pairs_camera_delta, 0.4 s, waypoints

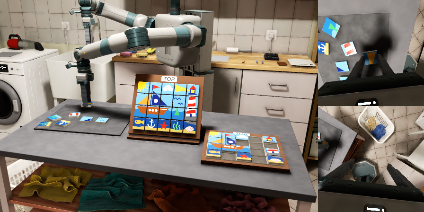R -435 -380 1927, 0 94 35, -17 -34 93, 128. L -385 -20 1658, 0 94 35, 6 -35 93, 51. Base. Camera 610, 0 -94 -35

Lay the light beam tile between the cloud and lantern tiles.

R: position x=+0 y=+0 z=+0 rotation rx=+0.1 ry=+0.0 rz=+0.1 | L: position x=+73 y=+42 z=-152 rotation rx=+0.1 ry=+1.1 rz=+0.5 grip=-6 | base forward=+0 left=+0 turn_left=+0.0
